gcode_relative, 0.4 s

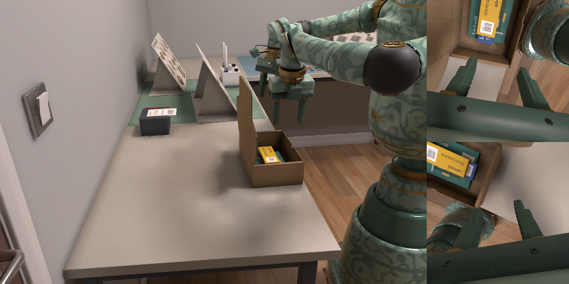R 479 -107 989, 17 18 -97, 69 -73 -1, 46. L 446 132 997, 1 -11 -99, -99 -13 1, 59. Base. Camera 607 1050 1370, 5 -90 -43, -100 -4 -4

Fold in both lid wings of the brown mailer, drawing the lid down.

T1 G91 G1 X38.6 Y-14.3 Z16.2 A0.3 B0.2 C16.1 S46.1
T2 G91 G1 X37.4 Y69.3 Z39.0 A-5.4 B-0.4 C0.0 S58.9
